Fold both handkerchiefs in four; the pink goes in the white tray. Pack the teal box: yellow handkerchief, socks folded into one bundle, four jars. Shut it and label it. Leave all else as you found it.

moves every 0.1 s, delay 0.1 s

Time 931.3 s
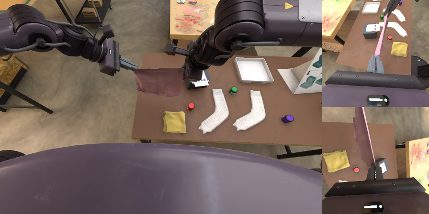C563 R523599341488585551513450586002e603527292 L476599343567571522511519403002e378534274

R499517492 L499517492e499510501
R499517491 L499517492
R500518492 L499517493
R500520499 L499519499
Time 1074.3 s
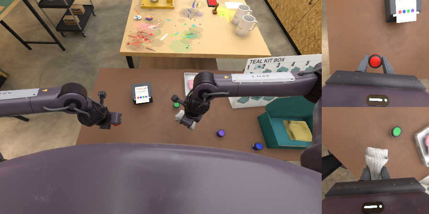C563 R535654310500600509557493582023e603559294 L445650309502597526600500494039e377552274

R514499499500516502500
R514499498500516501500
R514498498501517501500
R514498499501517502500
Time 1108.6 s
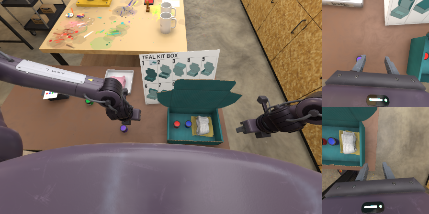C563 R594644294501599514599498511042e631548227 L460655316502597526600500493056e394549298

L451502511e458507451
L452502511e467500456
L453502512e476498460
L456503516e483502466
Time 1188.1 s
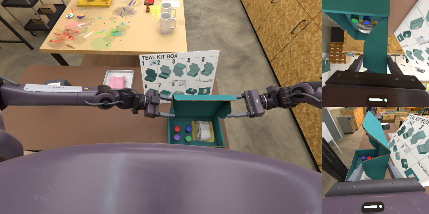C563 R575633317409542502501496600071e630555250 L515633318591542503499496600071e391564292

R495501495505499500500 L502501494506501500500e502499503
R496502491510499500500 L501502490511501500500
R496503488512499500500 L501503488512501500500
R496504489512499500500 L501504488512501500500
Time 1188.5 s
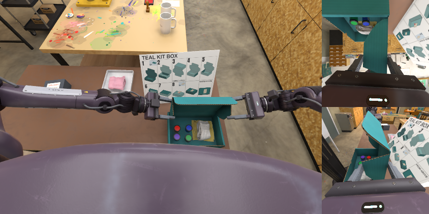C563 R575634315409542507500484599070e631553245 L515634315590542508499484599071e390564291

R496504490512499500500 L501504489512501500500
R496505490513499500500 L501505490513501500500
R496506491513499501500 L501506490513501500500
R497506490512499501500 L501506490512501500500
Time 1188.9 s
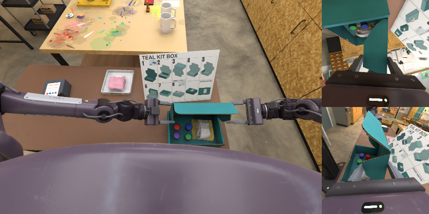C563 R575637311409540514500467594070e632552240 L515637311590540515499466594071e390567290

R497506491512499500500 L502506490512501500500
R497507491513500500500 L501507490512501500500
R496508491513500500500 L501507490513501500500e505509501
R497508492512499500500 L501508491512500500500
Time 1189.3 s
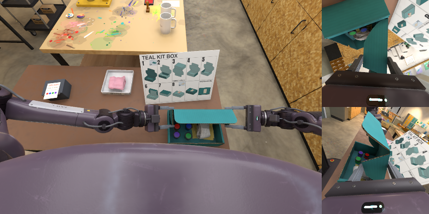C563 R575640308409536522501450587070e632551238 L515640308590537522500450587071e390571289

R497509493512499500500 L501508492512500500500
R497510493512499499500 L501509492512501501500
R497510493512500499500 L501509493512501500500
R497510494512500500500 L501509493512501500500
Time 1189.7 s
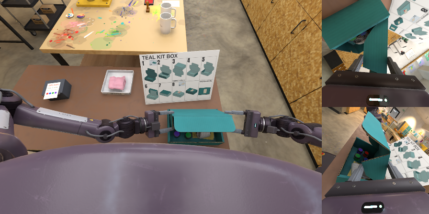C563 R575644305409532528500436576070e632553238 L515644306590533528500436577071e392576288

R497510495512499500500 L501510493513501500500e504517492
R497511495512499500500 L501510494513501500500e505518492
R496511496512499500500 L501510495512500500500
R497511496511500500500 L501510496512500500500
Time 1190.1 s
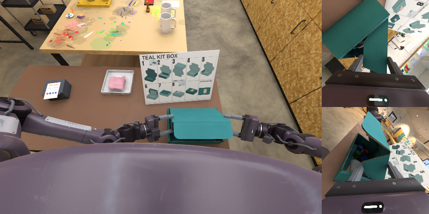C563 R575649304409526532500423564070e631557240 L515649304590527533499423564071e394583285

R497507497507500499500 L501506496
L501502497503501500500
R497500499501499500500 L501499498
hold
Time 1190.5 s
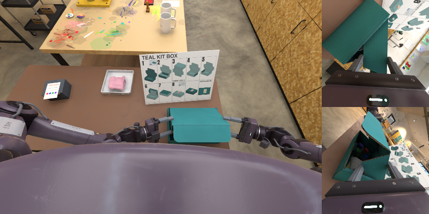C563 R575651303409525534500419559070e631559241 L515651303590525535500419559071e395585284

R497500499
L502499498501501500512
hold
hold
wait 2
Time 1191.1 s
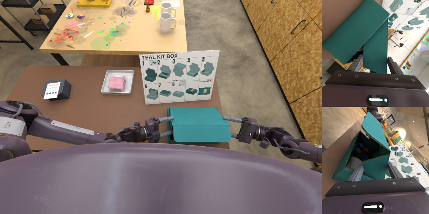C563 R574651303409524534500419559070e631559242 L516651303591525534500419559083e395585285

L499499499
hold
hold
hold
L492499499
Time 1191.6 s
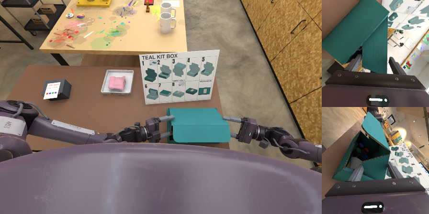C563 R574651303409525533500419559070e630559242 L516650303591525534500419558083e395585285

L484499499
L481499499e487493490
L483498499499500500500
L489495498492500499500
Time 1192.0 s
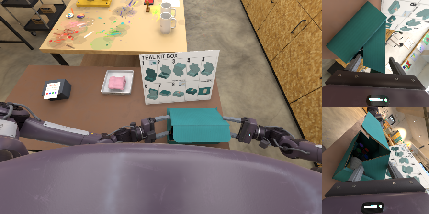C563 R574651303409525533500419559070e631559242 L509650303590525534500419559083e390582281

L495492499486500497503
L497492499483501497500
L497491498483501497500
L497491498483501497500
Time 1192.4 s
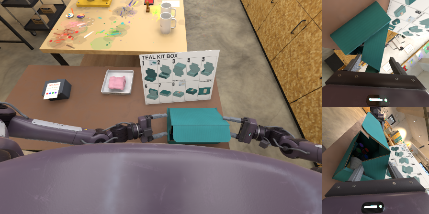C563 R574651303409525533500419559070e631559241 L508647303592529527498435576086e387577280

L497491498483501497500
L497492498483501498500
L497492498483501498500e497489502
L497491498483501497500e498490503
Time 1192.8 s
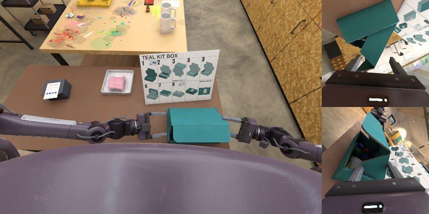C563 R574651303409525533500419559070e631559242 L507643302593532518497458591086e384572280

L497491499483501497500
L497491498483501497500
L497491498483501497500
L497492498483501497500
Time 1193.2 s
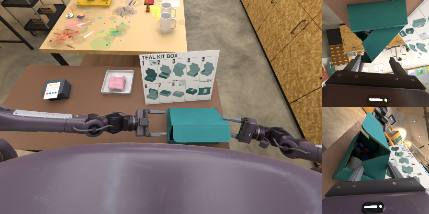C563 R574651303409525533500419559070e631559241 L506639302595531509497483599086e383569279

L497492498483501497503
L497491498483501497500
L497491498483501497500
L497491498483501497500
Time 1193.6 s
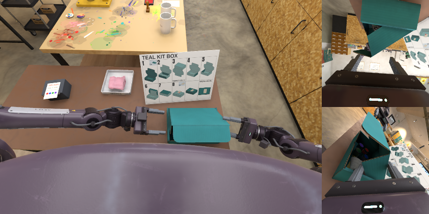C563 R574651303409525533500419559070e631559241 L505636301596528499498510599089e382567279

L497491498483501497500
L497492498483501497500
L500491498485501498500e502498504
L511491497494502503500e505495511
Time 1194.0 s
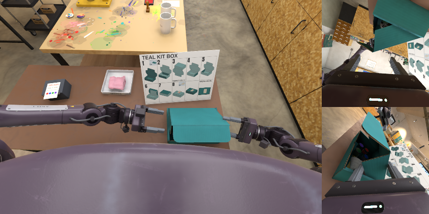C563 R574651303409525533500419559070e631559242 L504632301597524492500535594089e382567279

L523491498503502508500
L529491497507502509500
L529491497508503510500
L529491498509503510500
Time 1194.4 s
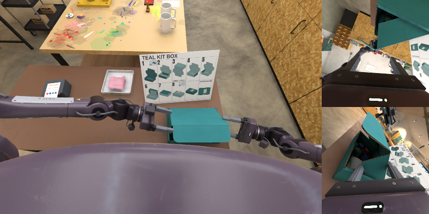C563 R574651303409525533500419559070e630559242 L516629300593537490499528596089e387566287

L529491497509503510500
L528491497508503510500e526494529
L527491497507502510500e531491530
L524498497506502512500
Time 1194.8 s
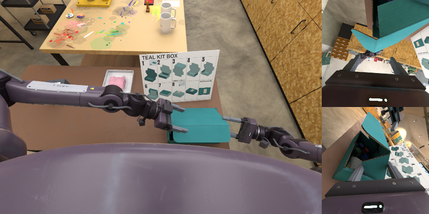C563 R574651303409525533500419559070e631559241 L529625299585551492500515599089e398563299

L520504497505502514500
L518507498505501514500
L518508498505501514500
L518508498505501514500
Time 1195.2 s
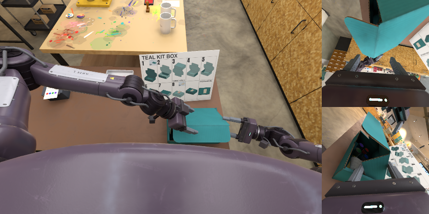C563 R574651303409525533500419559070e630559241 L538628298573569495500508600089e415560310

L518507498505501514500
L518507498504501515500
L517506498504500514500
L510504498503500508500
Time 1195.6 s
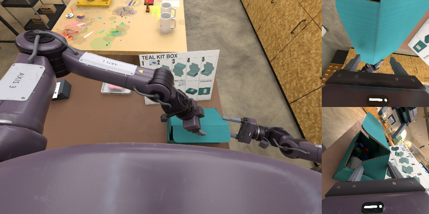C563 R574651303409525533500419559070e630559241 L546631298556583499500501600089e436555316

hold
hold
hold
hold
